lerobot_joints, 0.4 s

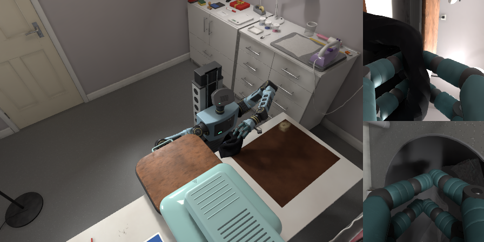R joints 56 105 -97 81 -73 9 -24, 363 -731 305, 60 -35 -72, -78 -2 -63, 0, tips 17 4 128, 19 12 134, -19 4 132, -19 -5 132. L joints 155 24 -117 96 29 30 -64, 383 -144 849, 9 -98 -20, 2 -19 98, 1, tips 18 0 128, 19 -16 129, -19 -18 130, -19 0 128. Torso joints 135. Camera 995 -825 1991, -59 31 -74, 53 85 -7
{"right_j1.pos": 55.7, "right_j2.pos": 104.9, "right_j3.pos": -96.9, "right_j4.pos": 81.5, "right_j5.pos": -73.0, "right_j6.pos": 8.7, "right_j7.pos": -23.6, "right_grip.pos": 0, "right_thumb_x.pos": 16.6, "right_thumb_y.pos": 3.6, "right_thumb_z.pos": 127.7, "right_index_x.pos": 18.6, "right_index_y.pos": 12.3, "right_index_z.pos": 134.4, "right_middle_x.pos": -18.6, "right_middle_y.pos": 3.9, "right_middle_z.pos": 132.4, "right_ring_x.pos": -18.6, "right_ring_y.pos": -5.5, "right_ring_z.pos": 132.2, "left_j1.pos": 155.3, "left_j2.pos": 23.6, "left_j3.pos": -117.4, "left_j4.pos": 95.9, "left_j5.pos": 29.3, "left_j6.pos": 29.7, "left_j7.pos": -63.8, "left_grip.pos": 0, "left_thumb_x.pos": 18.4, "left_thumb_y.pos": 0.2, "left_thumb_z.pos": 127.8, "left_index_x.pos": 18.6, "left_index_y.pos": -16.5, "left_index_z.pos": 129.1, "left_middle_x.pos": -18.6, "left_middle_y.pos": -17.7, "left_middle_z.pos": 130.0, "left_ring_x.pos": -18.6, "left_ring_y.pos": 0.0, "left_ring_z.pos": 128.1, "t1.pos": 134.9}

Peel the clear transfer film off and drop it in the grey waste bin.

{"right_j1.pos": 47.3, "right_j2.pos": 98.2, "right_j3.pos": -87.4, "right_j4.pos": 77.5, "right_j5.pos": -85.2, "right_j6.pos": 16.6, "right_j7.pos": -9.9, "right_grip.pos": 0, "right_thumb_x.pos": 17.6, "right_thumb_y.pos": 18.6, "right_thumb_z.pos": 117.7, "right_index_x.pos": 18.6, "right_index_y.pos": -27.7, "right_index_z.pos": 108.4, "right_middle_x.pos": -18.6, "right_middle_y.pos": -32.5, "right_middle_z.pos": 104.6, "right_ring_x.pos": -18.6, "right_ring_y.pos": 28.6, "right_ring_z.pos": 107.2, "left_j1.pos": 155.3, "left_j2.pos": 23.6, "left_j3.pos": -117.4, "left_j4.pos": 95.9, "left_j5.pos": 29.4, "left_j6.pos": 29.7, "left_j7.pos": -63.8, "left_grip.pos": 0, "left_thumb_x.pos": 18.3, "left_thumb_y.pos": -15.2, "left_thumb_z.pos": 118.5, "left_index_x.pos": 18.6, "left_index_y.pos": 11.6, "left_index_z.pos": 114.1, "left_middle_x.pos": -18.6, "left_middle_y.pos": 11.6, "left_middle_z.pos": 114.5, "left_ring_x.pos": -18.6, "left_ring_y.pos": -25.4, "left_ring_z.pos": 109.8, "t1.pos": 134.9}
